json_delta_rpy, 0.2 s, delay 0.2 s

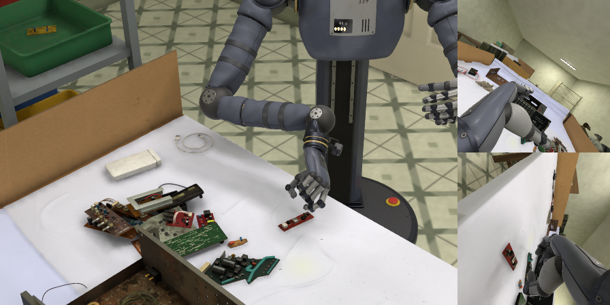R 589 -166 56, 42 -66 -63, 84 54 -1, 24, tips 16 20 106, 16 74 108, 6 44 74, -10 40 66, -21 39 60. L 619 104 372, -7 -99 -13, -96 10 -25, 96, tips 15 12 123, 21 -106 124, 4 -106 125, -13 -107 122, -28 -104 102. Camera 2024 -219 1213, -82 -6 -57, -4 100 -5

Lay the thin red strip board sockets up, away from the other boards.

{"right": {"position": {"x": 0.8, "y": -1.3, "z": -3.5}, "rotation": {"roll": 6.6, "pitch": 4.3, "yaw": 0.2}}}
